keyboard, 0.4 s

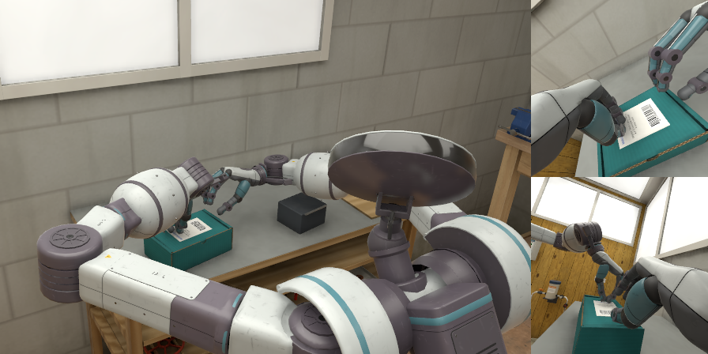R -103 833 1472, -53 61 -59, -66 -73 -16, 29, tips 21 33 153, 30 83 154, 6 83 154. L -207 863 1383, 3 100 6, 68 3 -73, 0, tips 22 -49 151, 30 -69 153, 6 -71 153. Base. Camera 1784, 2 45 89, 100 -5 0

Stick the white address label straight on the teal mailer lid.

R> d74 r45 w8 z30 thumb 0 -11 0 index 0 11 0 middle 0 11 0 L> d21 f5 w10 z11 thumb -1 5 2 index 0 -4 1 middle 0 -2 1
